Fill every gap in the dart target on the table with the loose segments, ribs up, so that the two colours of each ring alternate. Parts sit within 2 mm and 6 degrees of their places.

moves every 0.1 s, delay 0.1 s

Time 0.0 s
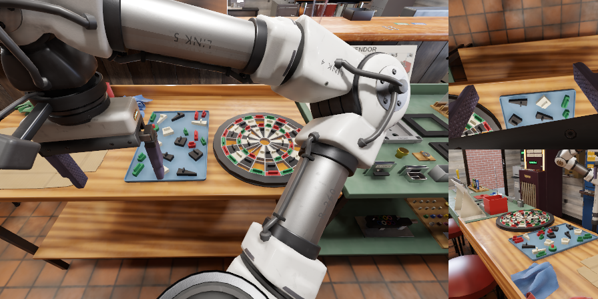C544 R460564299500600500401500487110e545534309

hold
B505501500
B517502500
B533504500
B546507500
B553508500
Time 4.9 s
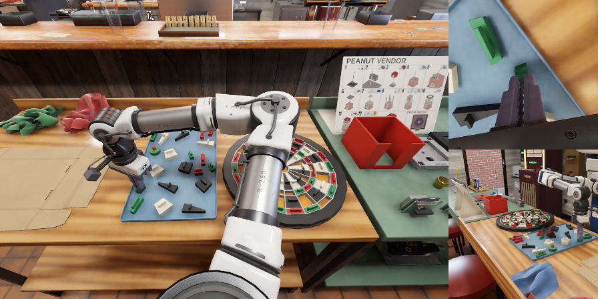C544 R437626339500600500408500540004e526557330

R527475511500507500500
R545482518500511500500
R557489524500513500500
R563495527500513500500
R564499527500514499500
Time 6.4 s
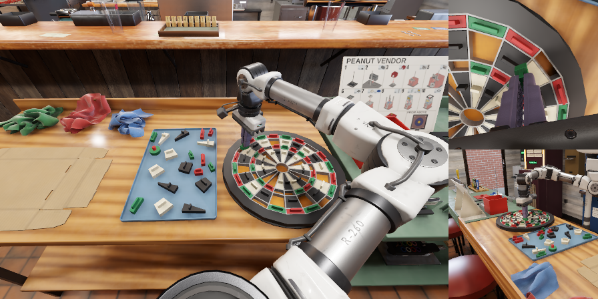C544 R524615375500600500453500588004e570557297

R542507518500510499500
R524506511500506499500
R510503505
R503501502500501500500
hold
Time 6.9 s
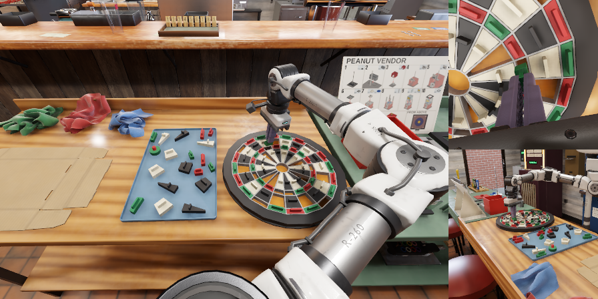C544 R544618382501600500468501595004e571560297

hold
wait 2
R499499500
R499499499
hold
hold
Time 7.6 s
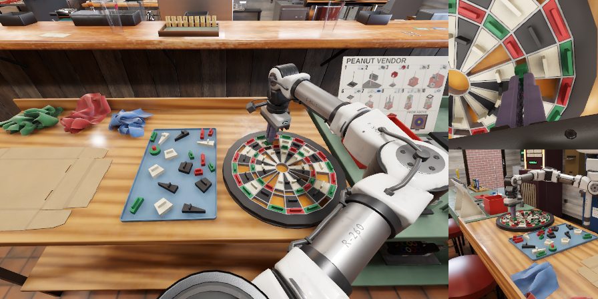C544 R544618382500600500468501595004e571560297

hold
R501508500
R501516500
R501518500501500500500
R501515500
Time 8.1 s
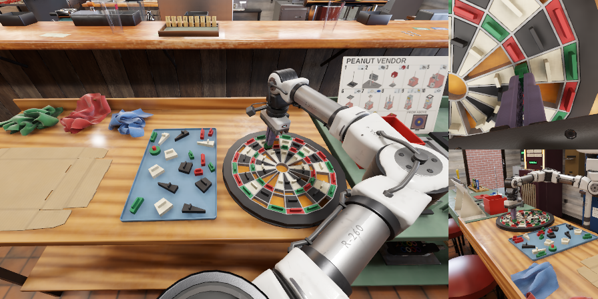C544 R544623382500600500468500595004e572563297

R501511500
R500508500500500500514
hold
R500501500
hold
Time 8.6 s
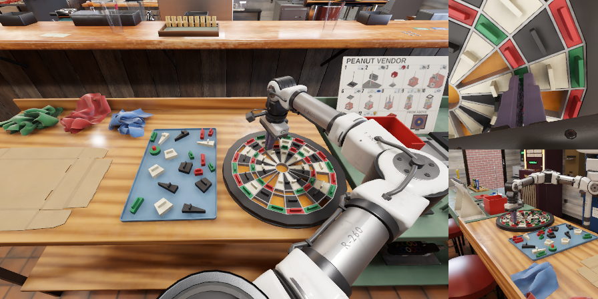C544 R545627382500600500468500595016e573565297

hold
hold
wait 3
R500491500
R498482499
R487478494500501500500
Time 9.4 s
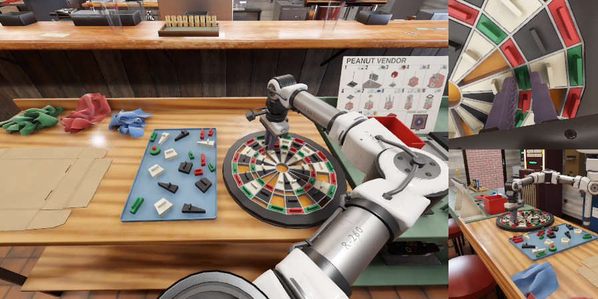C544 R545624382501600500468500595018e572564297

R473481488499502500500
R457487481499504499500
R444493476500504500500
R438497473500504500500
R437500472500505500500
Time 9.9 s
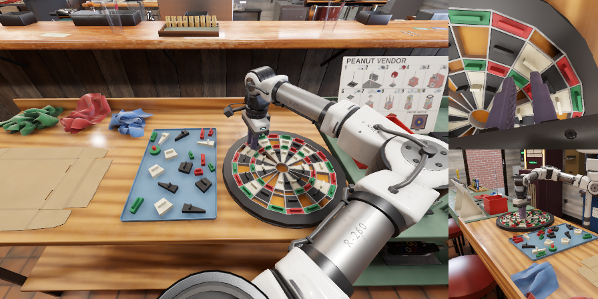C544 R524617374501600500473500596018e571557297

R437503473500505501500e486489513
R438505473500505501500e483491517
R439507473499505501500
R443507475499504501500
R458506482500503500500
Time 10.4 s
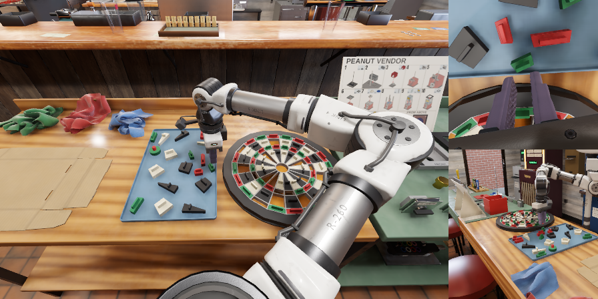C544 R490620359501600500482500598018e563553304

R475505489500502500500
R489503495
hold
hold
hold
hold
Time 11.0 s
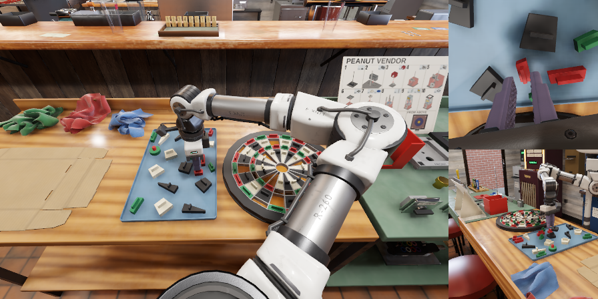C544 R481621355501600500484500599018e557552310

hold
R501500500
hold
R501500500
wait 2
R500509500
R501516500500499500500
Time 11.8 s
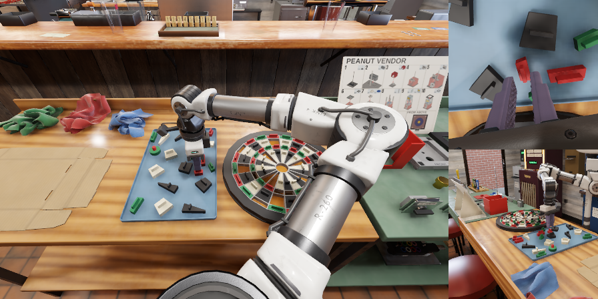C544 R481621355501600500484500599018e557552310

R501515501
R500510501500500500482
R500505500
R500502500
R500501500
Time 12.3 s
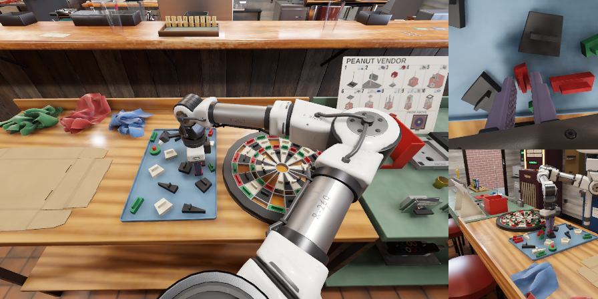C544 R481627355501600500484500599014e558555311

hold
hold
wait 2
R500488500
R502475500500498500500
R508471499500490500500
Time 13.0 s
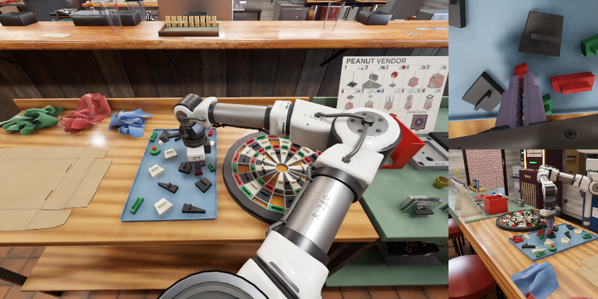C544 R481624355501600500483500599004e558553310

R516474498500481500500
R526482498500471500500
R534489497500464500500
R538496497500462500500
R538499497500461500500
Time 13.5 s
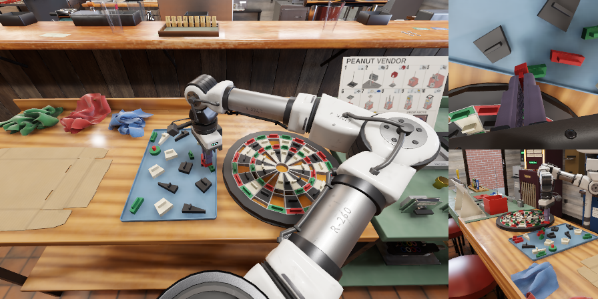C544 R494614354500600500440500580004e568555300

R538500497499460500500
R538501497500460499500
R538503497500460499500
R538506496500461500500
R537509497500461500500
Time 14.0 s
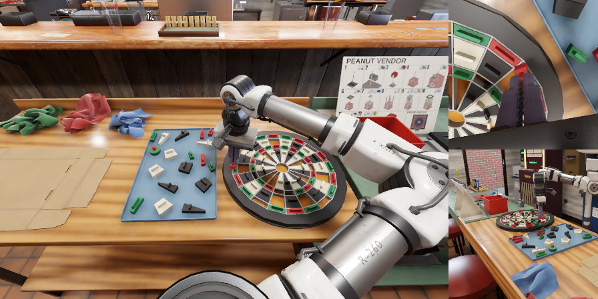C544 R514615352500600500402500519004e578564287

R534509497500462499500
R525507498500471499500
R515505498500482500500
R507503499500491500500
hold
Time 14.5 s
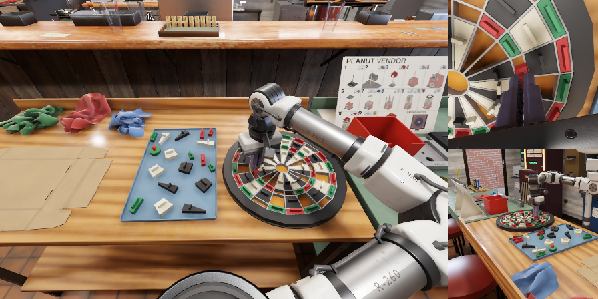C544 R528618351500600500405500468004e582569280

hold
hold
R500508501
R500516501500500499500
R500518500
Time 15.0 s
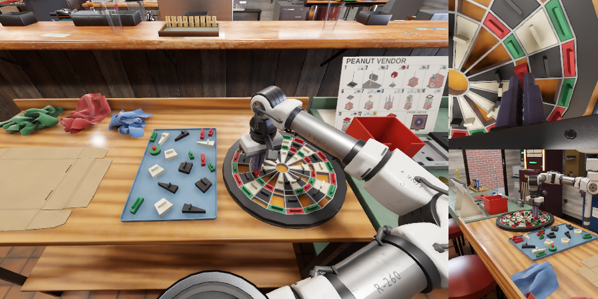C544 R528621351500600500406500467004e582570280

R500514500
R500511500
R500508500500501500514
hold
R500501500500500500500
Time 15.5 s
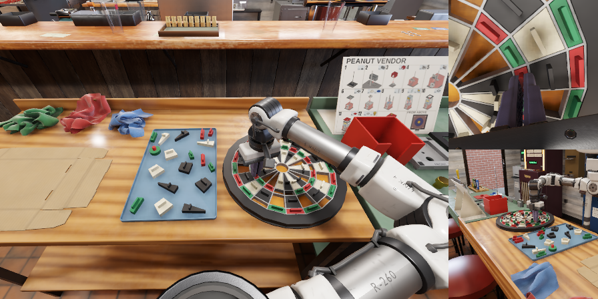C544 R528627351501600500405501468008e583573280

hold
hold
R500500500
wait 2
R500491500
R499482501
R492479508500503500500
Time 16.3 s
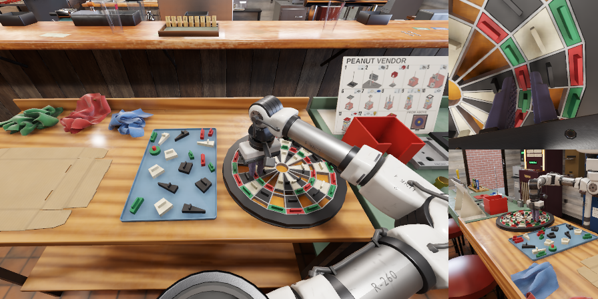C544 R528625351501600500405501467018e582572280

R483481517500506500500
R472487528500509500500
R464492535500511500500
R459497539500512500500
R459500540500513500500
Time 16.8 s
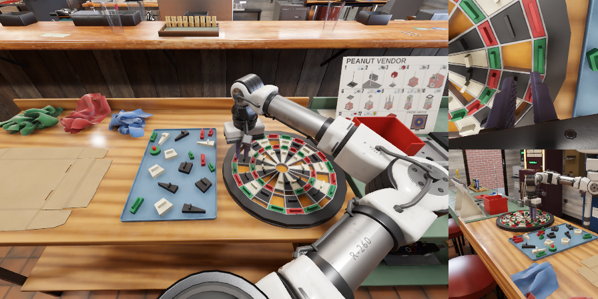C544 R513617366501600499401501484018e571566299

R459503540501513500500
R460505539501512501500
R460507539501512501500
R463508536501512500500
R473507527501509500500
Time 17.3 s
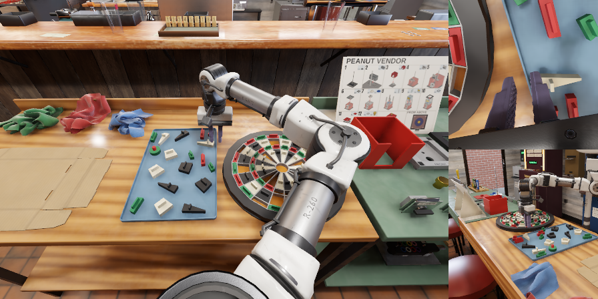C544 R493619385500600499400500505018e555566316

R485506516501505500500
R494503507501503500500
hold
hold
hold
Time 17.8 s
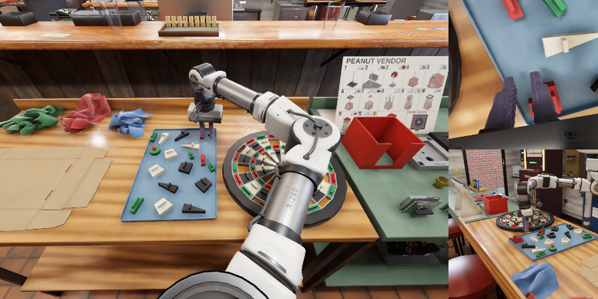C544 R487621391501600500401501513018e545567323

hold
hold
R482500495500499500500
R464500489
R458500487500499500500
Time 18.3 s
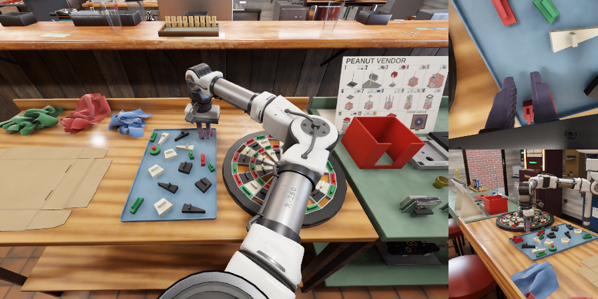C544 R480621389501600500401501512018e542567325

R463500489
R478500493
hold
R500500500
hold
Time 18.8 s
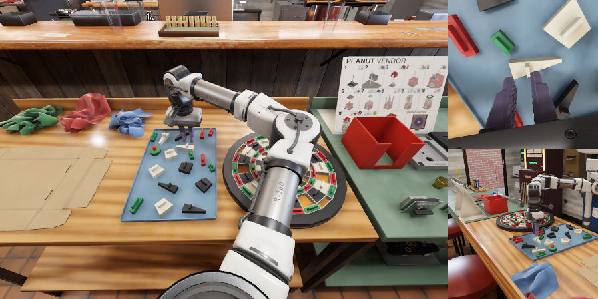C544 R470621386501600501401501511018e537566327

R499501500
R497503499
R495507498
R496511498
R498512499
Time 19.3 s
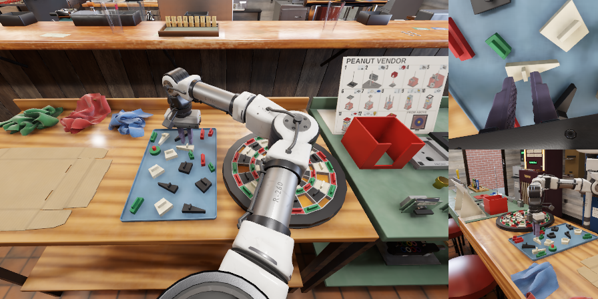C544 R468623386501600501401501511018e537567328

R500510500
R500507500499500500482
R500504500
R500502500
R500501500
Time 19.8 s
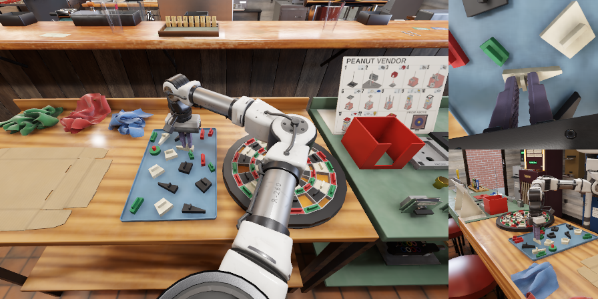C544 R468627386501600500401501511005e537569328

hold
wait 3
R500488500
R502476499
R512470496501502500500
R525474491500504500500
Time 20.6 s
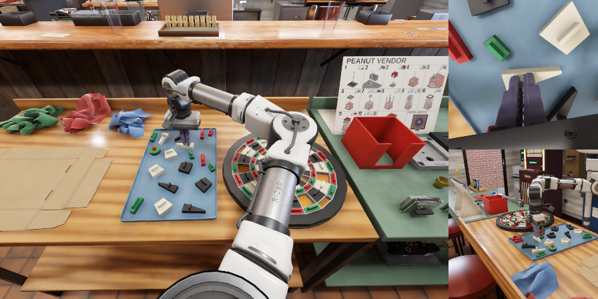C544 R468623385501600500401501511004e537567328

R541482485500506500500
R553489481500508500500
R559495479500509500500
R559498478499508500500
R559500478499508500500
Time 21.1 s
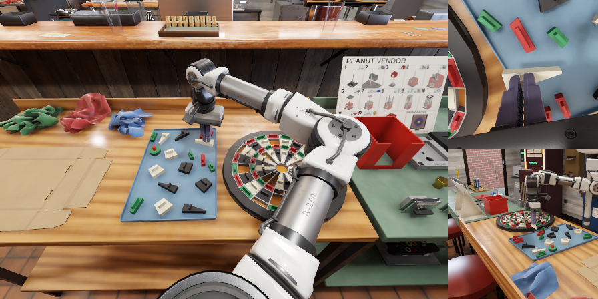C544 R491614377500600501403500523004e555562315

R559500478499509500500
R559500478499509500500
R559501479500509499500
R559501479500509499500
R559501479500508500500
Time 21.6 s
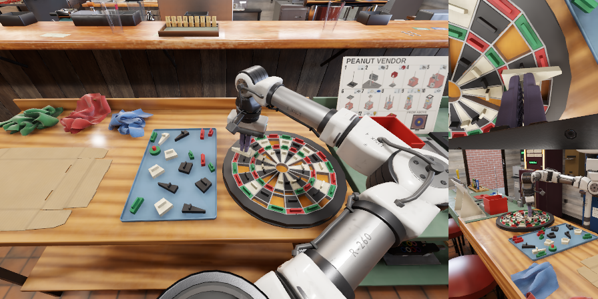C544 R526614364501600500408500540004e578563287

R559503478500508500500
R558505479499509500500
R557508479499509500500
R554509481500508499500
R540507486500506499500
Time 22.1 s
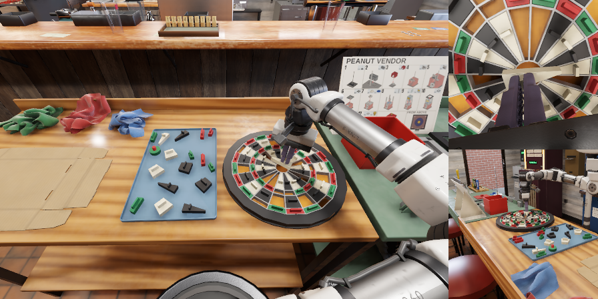C544 R554616353500600499415500553004e585566269

R523505491500504500500
R510503496
hold
hold
hold
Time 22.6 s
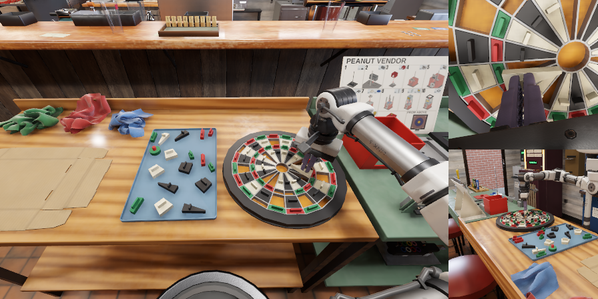C544 R566618348500600500419500558004e587567261

hold
hold
R499500500
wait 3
R500508500
R500516500
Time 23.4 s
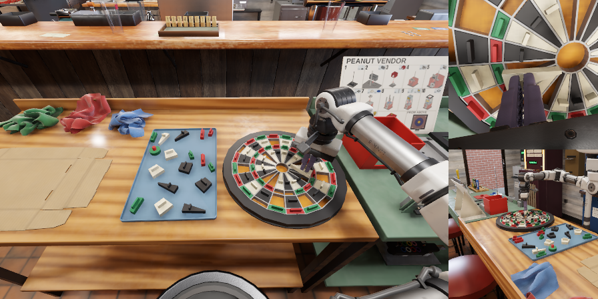C544 R566619348500600500419500558004e587568261

R500518500500501499500
R500515500
R500511500500500500500
R500507500500500500514
R500504500500500500500
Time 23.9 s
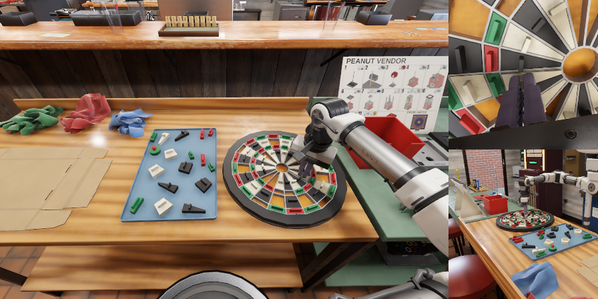C544 R566626348501600500419501559004e588571261

hold
hold
hold
hold
hold
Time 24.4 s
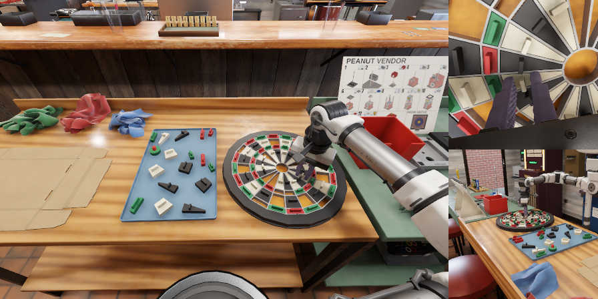C544 R566627348501600500419501559018e588571261

hold
R500491500
R497482500
R486479497
R473481494500501500500
R456487489500502500500
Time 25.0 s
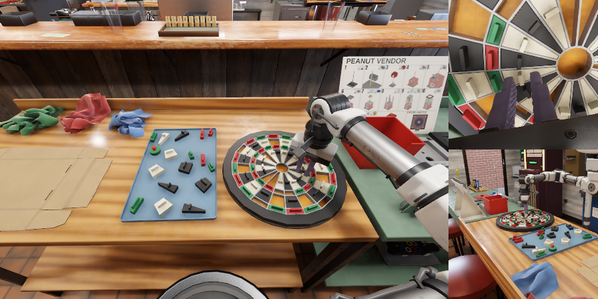C544 R563621348501600500419501559018e587568262

R442492486500503500500
R436497485
R435499485499503501500
R434500484499503501500
R434500484500503501500
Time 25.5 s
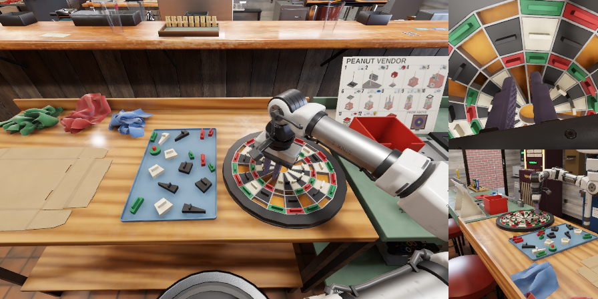C544 R534617341501600500422501562018e585563268

R435500485
R435500485500502500500
R434501485500503500500
R435501485500503501500
R435503485500503501500
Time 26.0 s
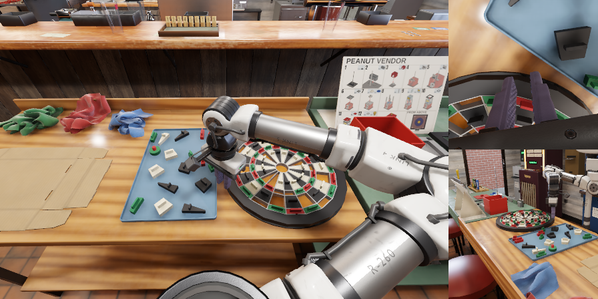C544 R495617332501600500425501566018e572556294

R435505485500503501500
R436507485500503501500
R441507486
R456506490500502501500
R474505494
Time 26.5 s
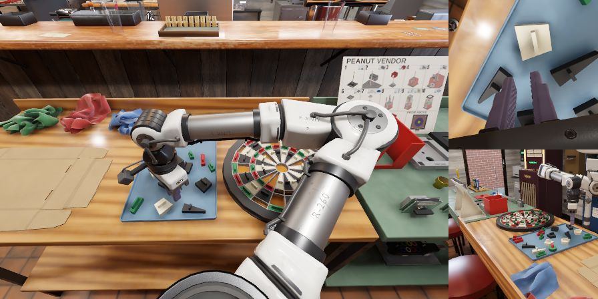C544 R464620325501600500428501570018e552552314

R489502498
hold
hold
hold
hold
R500509500
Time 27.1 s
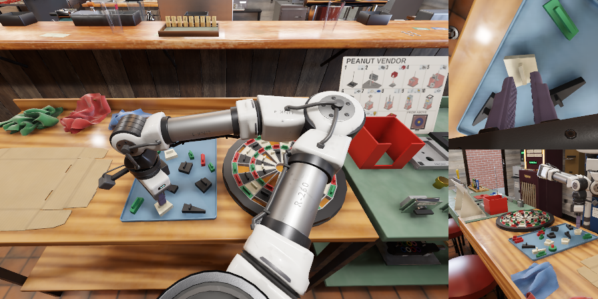C544 R457621324500600500429500571018e546552318

R501516500
R500515500
R500510500500500500482
R500505500
R500503500
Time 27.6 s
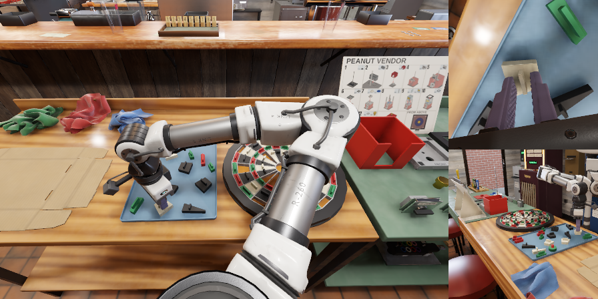C544 R457627324500600500429500571018e546555320

hold
hold
hold
hold
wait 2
R501487500
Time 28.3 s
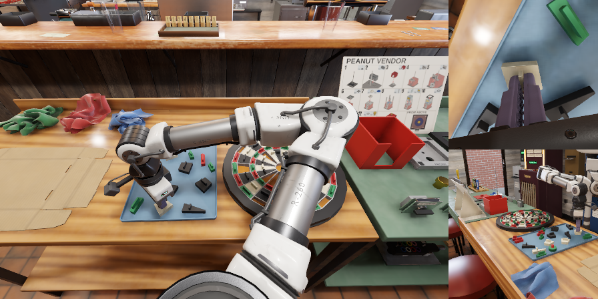C544 R457628324500600500429500571004e546555320

R503475500500501500500
R514472501500506499500
R529475502500512499500
R547482502500518500500
R561490503500523500500
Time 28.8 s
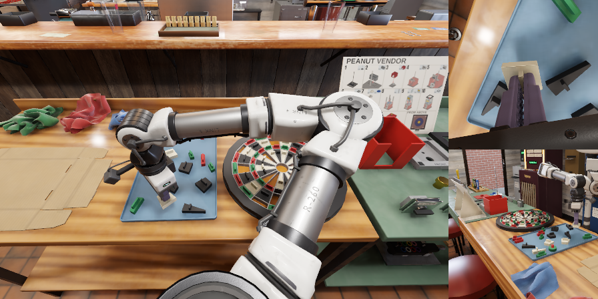C544 R464617324501600500436500577004e552550313

R567496503499525500500
R568499503499524500500
R568500503500524499500
R569501503500525499500
R569504504500525499500
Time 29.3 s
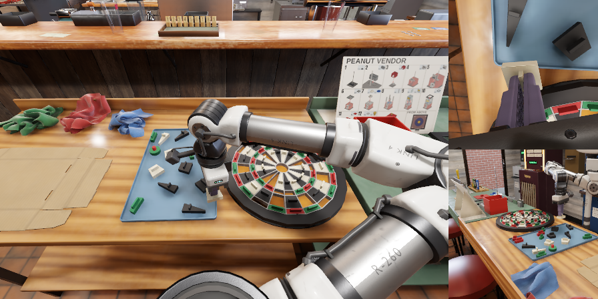C544 R502614326500600500479500598004e580552275

R568506504500525499500
R566508504500524499500
R562508504500523500500
R545507502500518500500
R527505502500511499500
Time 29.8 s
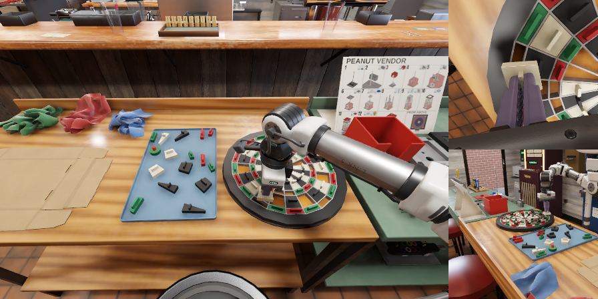C544 R537618327499600499524501597004e586557251

R511503501500505499500
R503501501
hold
hold
R501508500
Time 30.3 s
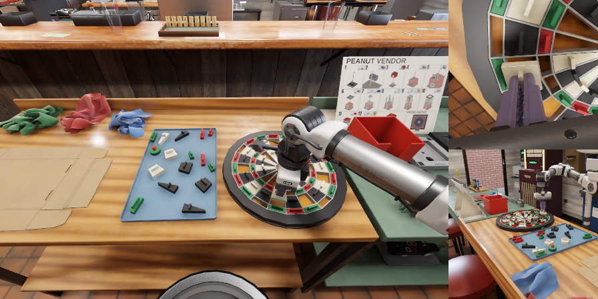C544 R542619327500600499531500595004e586557249

R502515500
R501517500
R500515500
R500512500
R500508500501500500514
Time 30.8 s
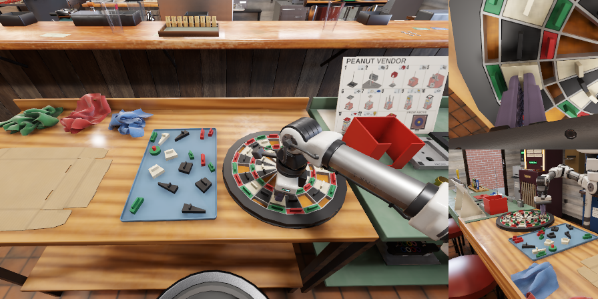C544 R542626327500600499530501595004e587560250

R500504500
hold
hold
hold
hold
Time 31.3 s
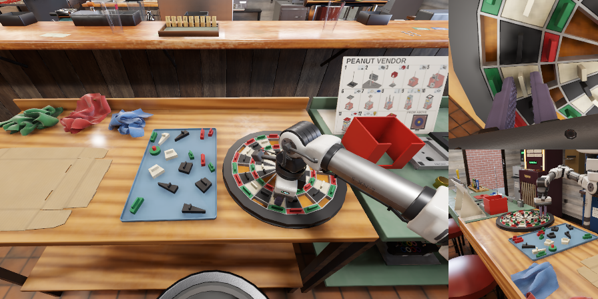C544 R542627327500600500530500595018e587561250

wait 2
R500491500
R498481501
R489478503499503500500
R477481506499507500500
R462487510500510500500
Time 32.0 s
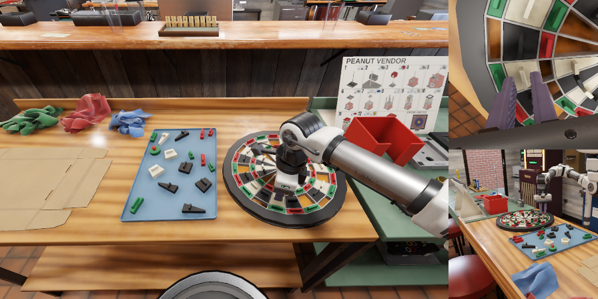C544 R540621328500600500532500595018e586557251

R451493513500512500500
R445497515500513500500
R445500515500513500500
R445503514500513500500e482504555
R445505515500513501500e480510555
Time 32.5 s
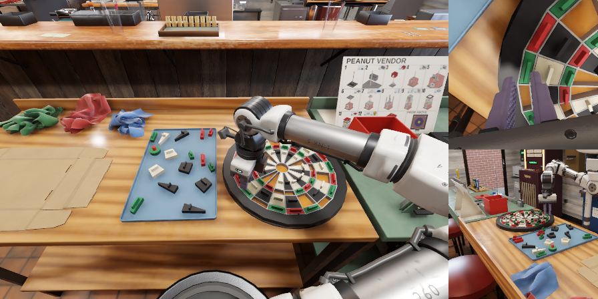C544 R515617335501600499552500586018e580549274

R446507515500513501500e474503552
R450508514501513500500e470497546
R463507509501510500500
R478504506500506501500
R491502503500503501500
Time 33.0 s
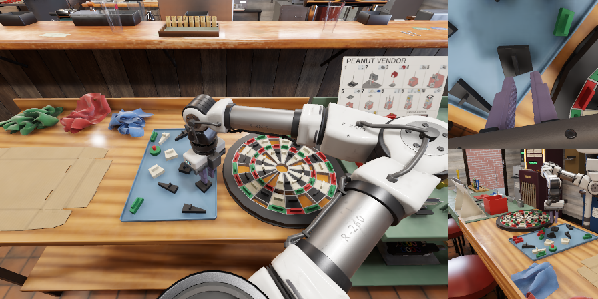C544 R489621342501600500570499572018e566550299

hold
hold
hold
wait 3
R501500499
hold
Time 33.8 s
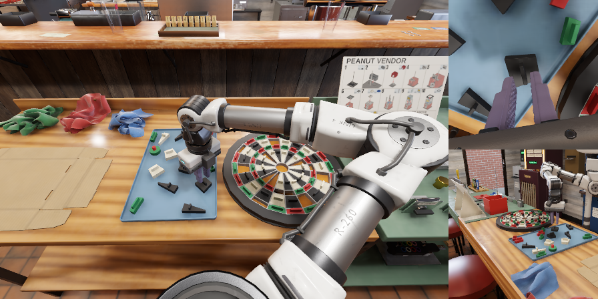C544 R486621343500600500572500570018e565551301

hold
hold
R500508501
R500515501
R500515500
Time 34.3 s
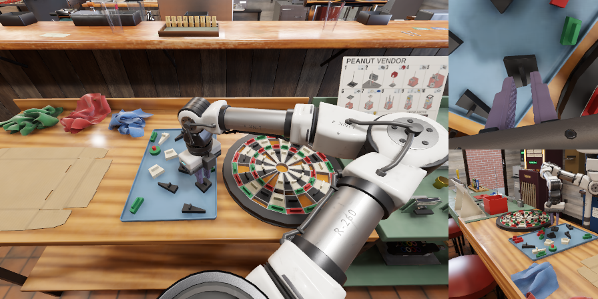C544 R487624343500600500572500570018e565551301

R500510500500500500482
R500505500
R500503500
hold
hold
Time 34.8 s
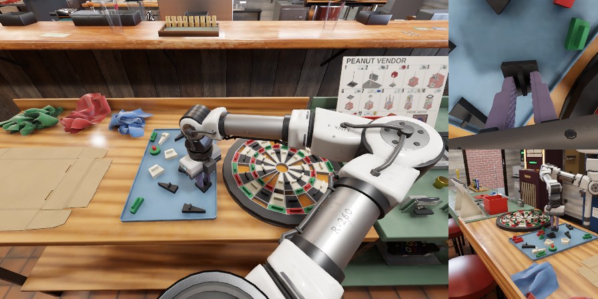C544 R487628343500600500572500570015e565553302

hold
hold
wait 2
R500487500
R501475501500502500500
R508471505500510500500e503492492
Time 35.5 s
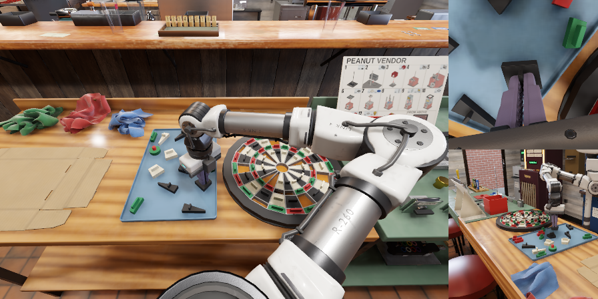C544 R487624343500600500572500570004e565552302

R517475512500519500500e508503491
R527483521500529500500e510504489
R535490527500536500500e509498487
R538495529500539500500
R539499529500539500500
